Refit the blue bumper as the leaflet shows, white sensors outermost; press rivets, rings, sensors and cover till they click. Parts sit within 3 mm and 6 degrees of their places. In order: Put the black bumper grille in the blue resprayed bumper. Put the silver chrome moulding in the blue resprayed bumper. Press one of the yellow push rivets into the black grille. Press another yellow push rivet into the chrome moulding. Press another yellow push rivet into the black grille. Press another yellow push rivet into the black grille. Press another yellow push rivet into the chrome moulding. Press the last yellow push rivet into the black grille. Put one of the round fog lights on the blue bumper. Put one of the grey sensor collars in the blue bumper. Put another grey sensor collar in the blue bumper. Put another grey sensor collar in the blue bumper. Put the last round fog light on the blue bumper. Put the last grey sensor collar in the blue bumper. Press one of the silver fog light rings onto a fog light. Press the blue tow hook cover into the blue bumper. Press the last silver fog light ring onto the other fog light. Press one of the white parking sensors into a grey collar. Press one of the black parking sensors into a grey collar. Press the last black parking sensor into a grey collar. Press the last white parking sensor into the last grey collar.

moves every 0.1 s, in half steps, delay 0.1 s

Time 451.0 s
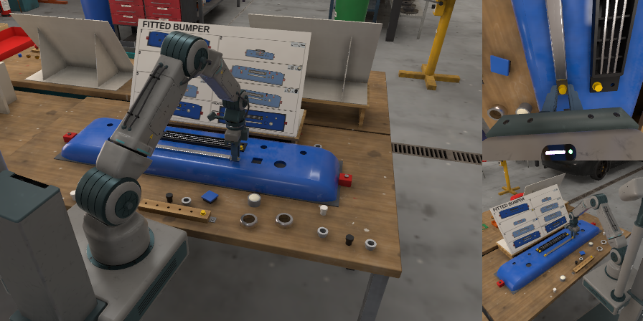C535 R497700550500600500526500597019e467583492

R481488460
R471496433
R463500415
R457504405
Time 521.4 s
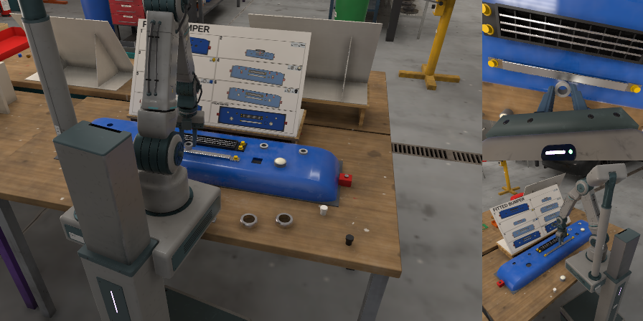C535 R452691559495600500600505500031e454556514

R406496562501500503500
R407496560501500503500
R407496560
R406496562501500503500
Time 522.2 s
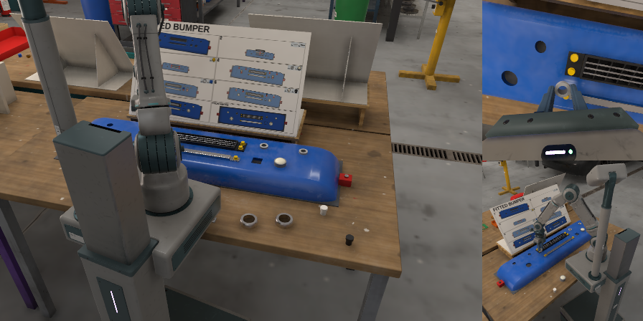C535 R414690583492600500600508500031e435565529

R406500562
R407500560
R407502560
R407504560501500503500
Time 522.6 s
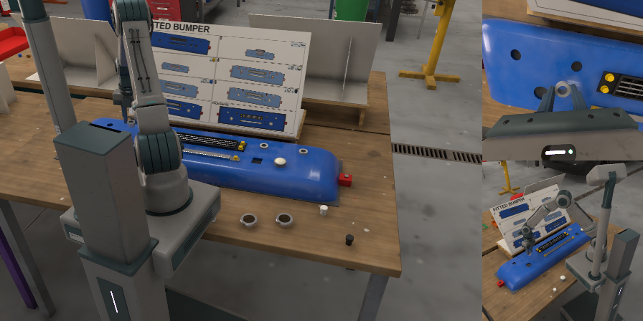C535 R392690598491600500600509500031e426573537

R409506559
R418508552
R428512547
R445516536
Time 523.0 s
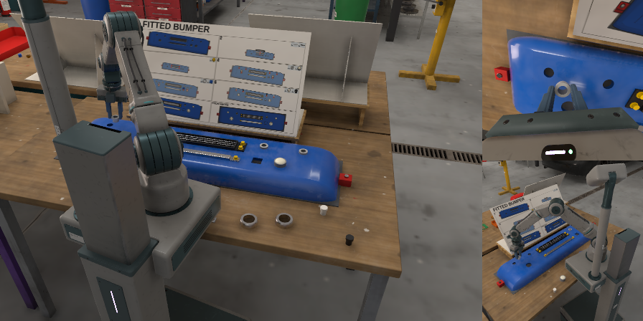C535 R376691608491600499600509500031e416584544

R460520526501500503500
R479518513
R494516503
hold
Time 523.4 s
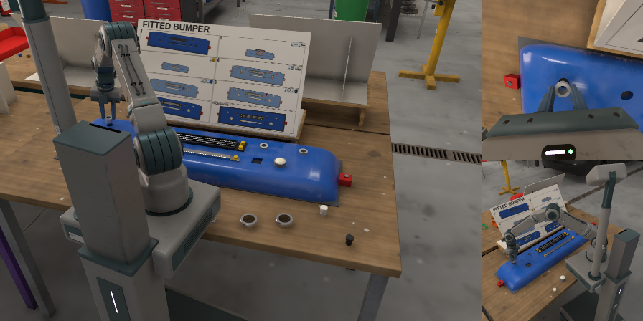C535 R367695614489599499599511500031e410593548

R503504499
hold
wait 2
R500502500
R500506500
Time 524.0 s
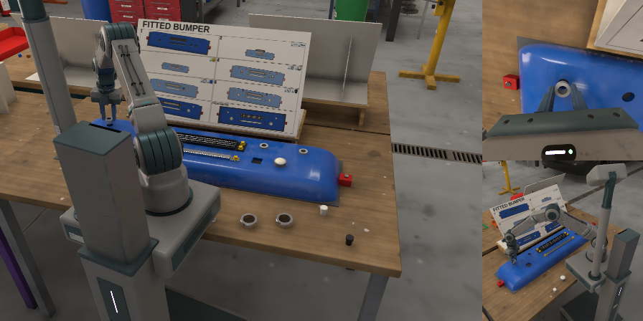C535 R367696614489599500599511500031e410593549

R500510500501500498500
R501510498
R501510498
R503506499
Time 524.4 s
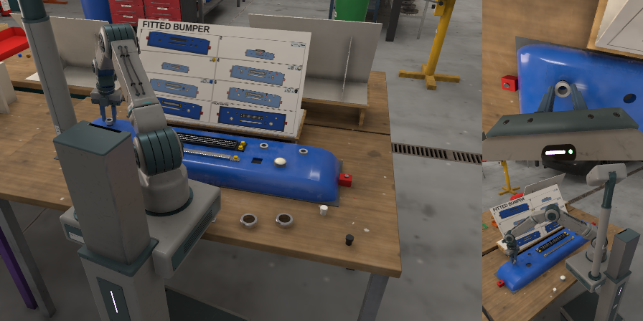C535 R367698614490600500600510500031e410594549

R504504500
R502504501502500492500
R500506500502500485500
R500510500500500484500
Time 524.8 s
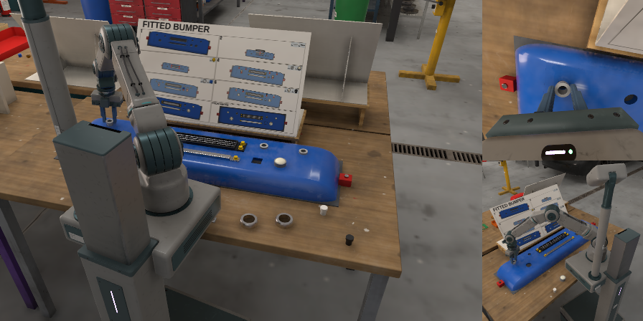C535 R367699614491600500600509500031e409594549

R500510500499500490500
R500510500
R500510500
hold
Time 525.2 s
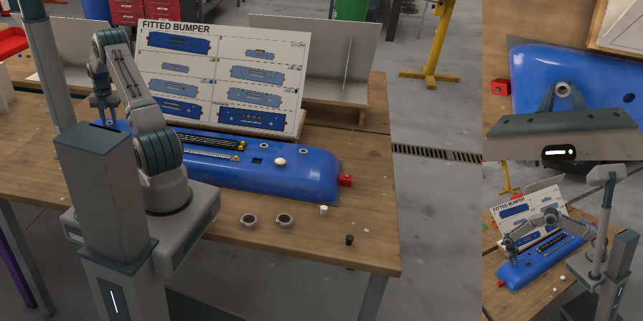C535 R367701614500600500600500500031e404598548

hold
R500502500500500500527
hold
hold
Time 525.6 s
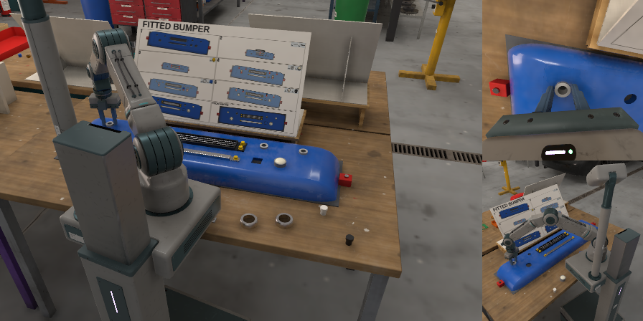C535 R367702614499600500600501500051e404598549

R500498500
R500496500
R500488500
R503478495
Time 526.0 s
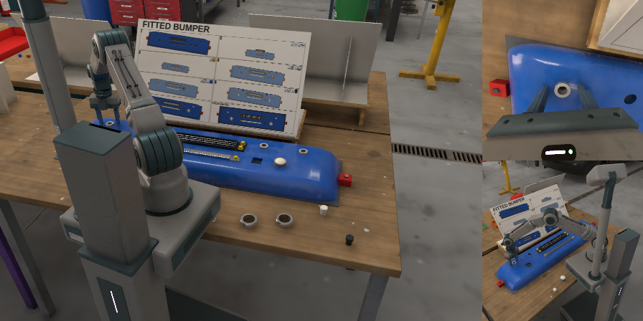C535 R367701614499600500600501500058e405598549

R516474477
R529476457
R544480435
R553486422
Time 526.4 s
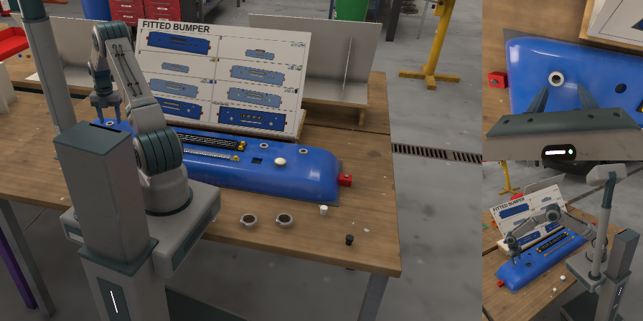C535 R371697608499600500600501500058e407591545

R557492415
R556496417
R549500429
R539500444
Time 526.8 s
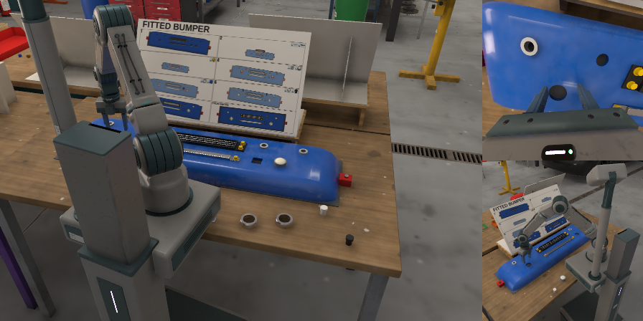C535 R381695593499600501600501500058e413577536

R525500464
R515500478
R506502490
R502500497
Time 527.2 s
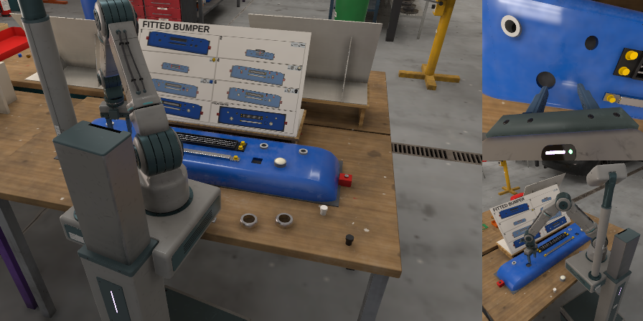C535 R387695584499600500600501500058e416572532

hold
hold
B499500500
B490500500
B476500500
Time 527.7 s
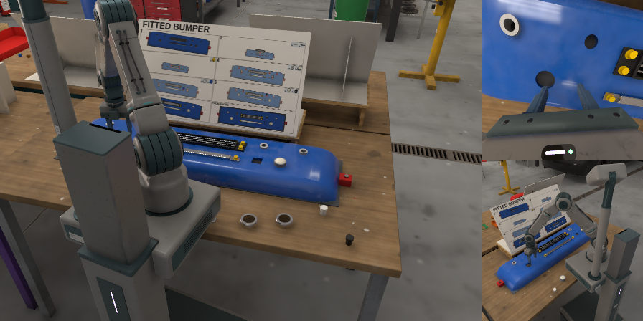C535 R387696583500600500600500500058e416572532

B460500500
B448500500
B443500500
B443500500
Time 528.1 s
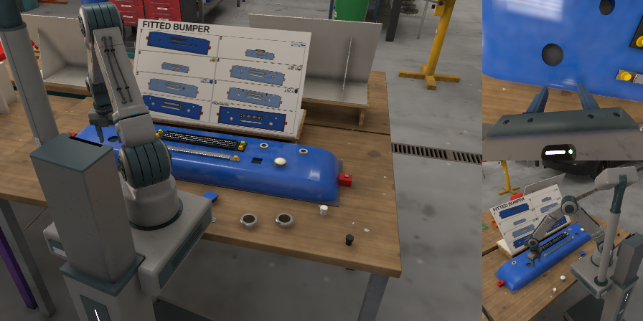C535 R380696567499600500600501500058e410572518

B450500500
B461500500
B476500500
hold
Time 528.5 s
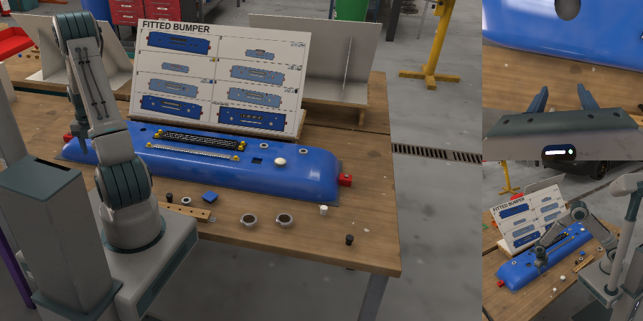C535 R371695549500600500600500501058e401572499

hold
hold
hold
hold
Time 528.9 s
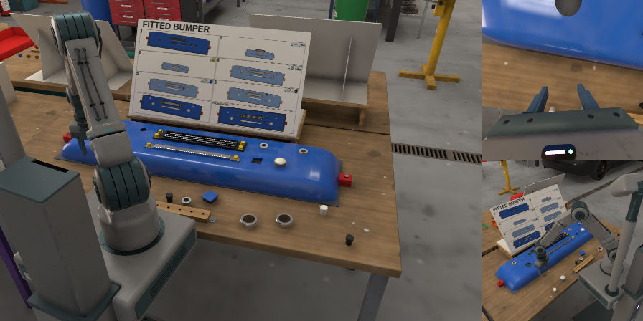C535 R372696549500600500600500500058e400572497

hold
R508502491
R516506477
R527510456
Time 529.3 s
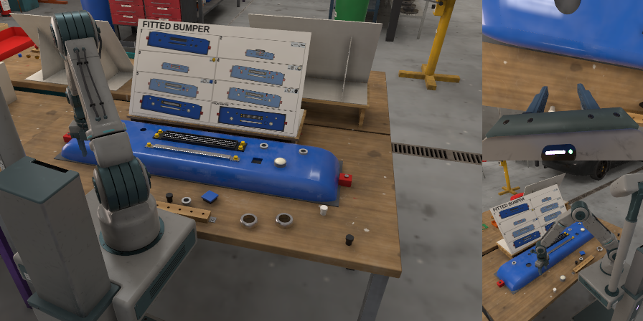C535 R372696547500600500600500500058e401572497

R540514438
R550518420
R554520413
R551520418
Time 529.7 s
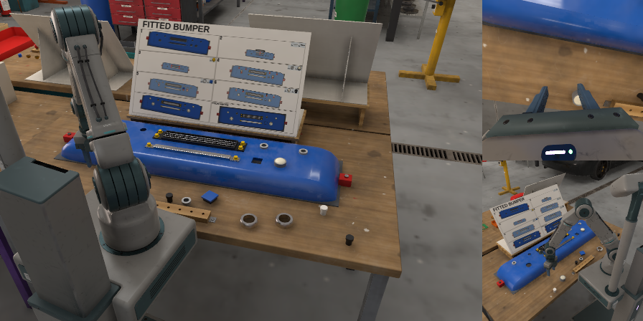C535 R381699533499600500600501501058e403568492

R547518430
R537516443
R526514457
R516514477
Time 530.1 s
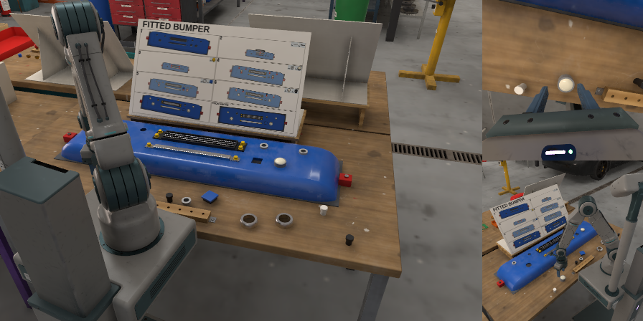C535 R389703520499600501600501501058e406564488

R507514492
hold
hold
R498500499
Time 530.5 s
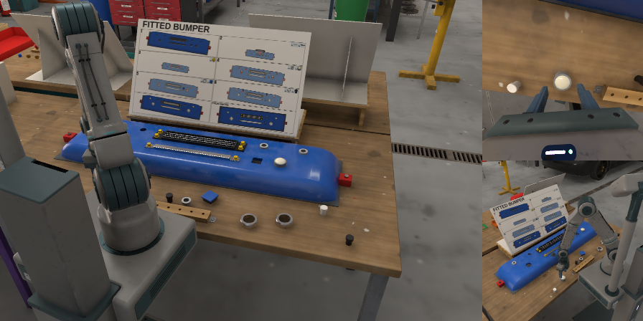C535 R391705518500600500600500501058e406565489

hold
hold
hold
R502510501
R502522501
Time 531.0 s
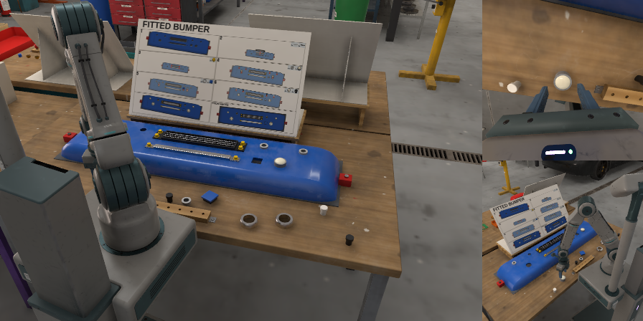C535 R390705518500600500600500501058e406565489

R500538500498500499500
R498546499
R500542500
R500528500
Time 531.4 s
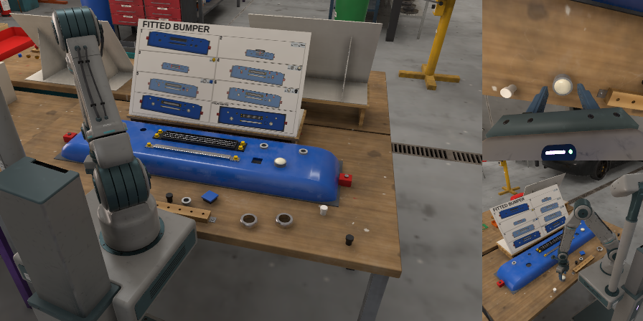C535 R390712518500600499600500501058e403570495

R500512500
hold
hold
hold
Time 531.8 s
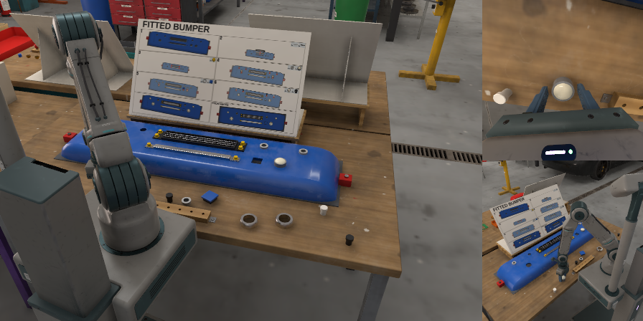C535 R390716518500600499600500501058e401573498

R501500498500500500460
R501500498500500500460
R500500500500500500460
R500500500500500500490
R500500500500500500490
R500500500500500500490
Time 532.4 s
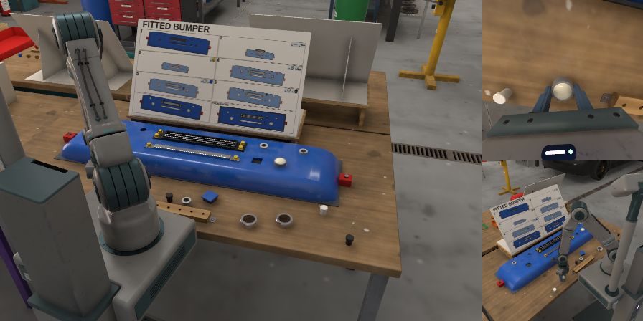C535 R390716518500600499600500501042e401573498

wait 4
R502488501
R501476503
R497456514501500503500
R494442531
R490438559
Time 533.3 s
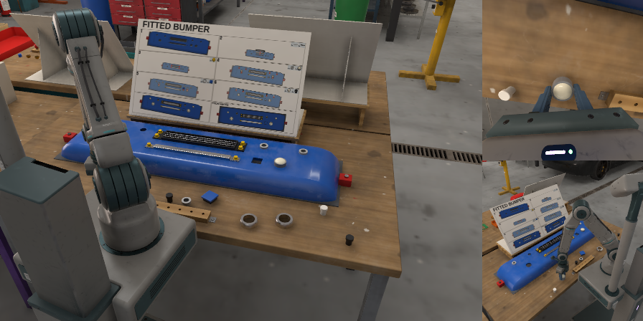C535 R390711519499600500600501501042e404569495

R485444579499500502500
R482454593500500504500
R481464599
R481472602501500503500
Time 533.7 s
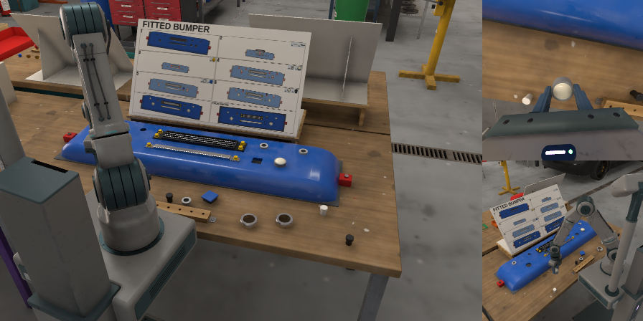C535 R387699534498600500600502501042e409566493

R479478603501500503500
R479484606501500503500
R479488606501500503500
R480490604501500503500
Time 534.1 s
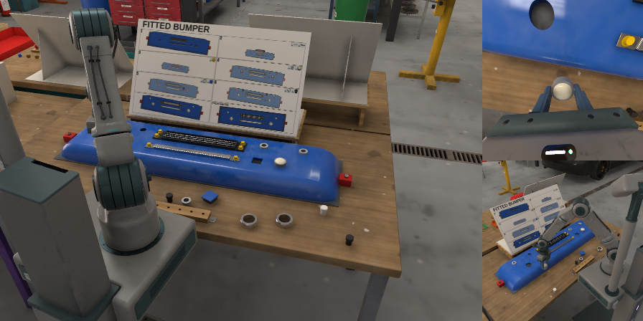C535 R383694556496600499600504500042e410572501

R481494599502500504500
R482498589
R484500578501500503500
R489506560
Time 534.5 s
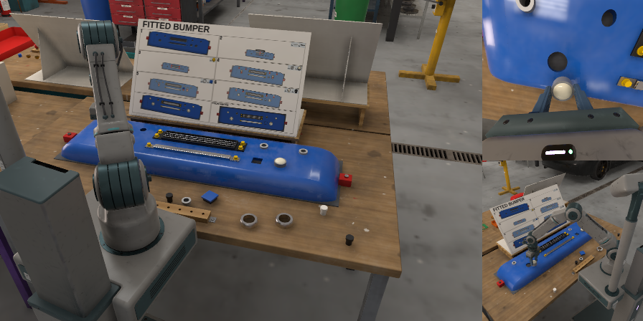C535 R379693576494600500600506500042e409582511

R493510544
R496514523502500501500
R498512508
R500508500
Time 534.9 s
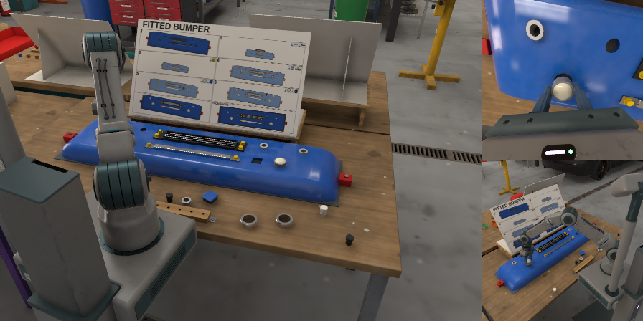C535 R378695586493600500600507500042e408590517

hold
hold
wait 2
R500502500
R500506500
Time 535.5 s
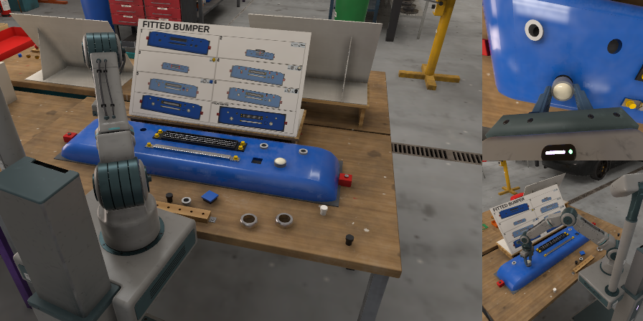C535 R378696586493600500600507500042e408591517

R500510500
R500510500
R503508499
R504504500
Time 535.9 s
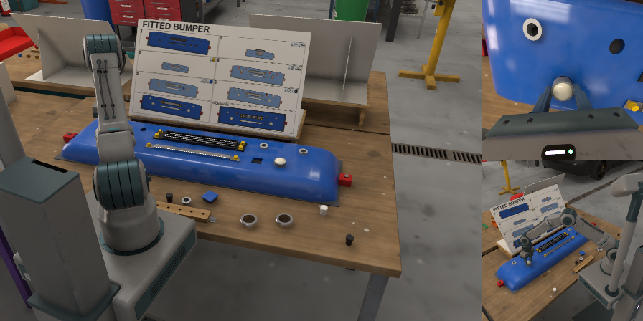C535 R377698587493600500600507500042e408591518

R504504500499500497500
R500504500499500493500
R500508500500500488500
R498510499500500491500
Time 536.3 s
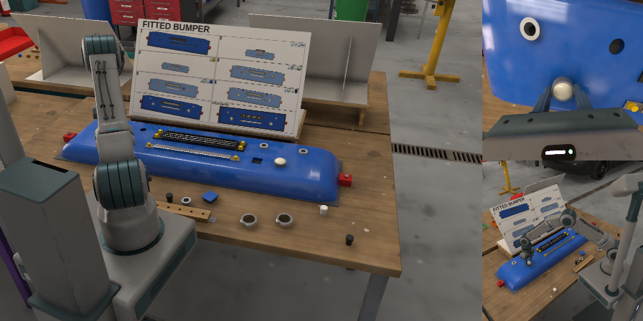C535 R378699587496600500600504500042e407592518

R498510499500500496500
R500510500
R500508500
hold
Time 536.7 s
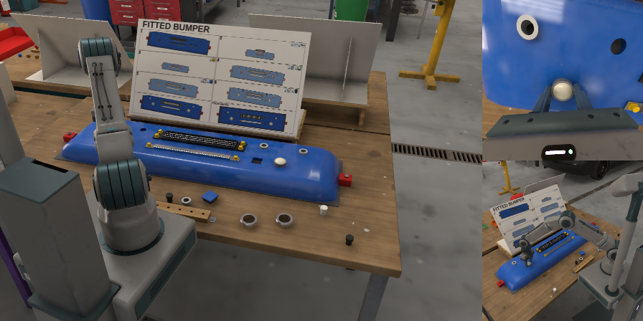C535 R378701587499600500600501500042e404594518

hold
R500500500
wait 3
R500500500500500500513
hold
hold
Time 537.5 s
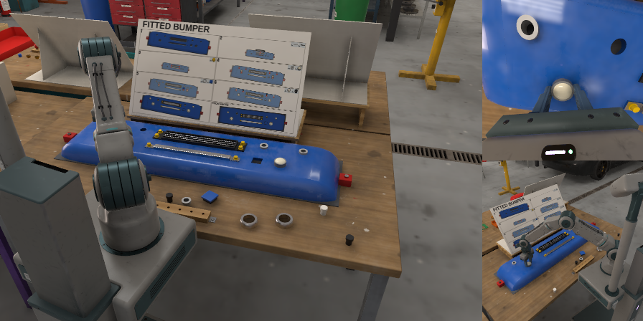C535 R378701587499600500600501500047e404594518

hold
R500496500
R501484498
R505474496
R515470486
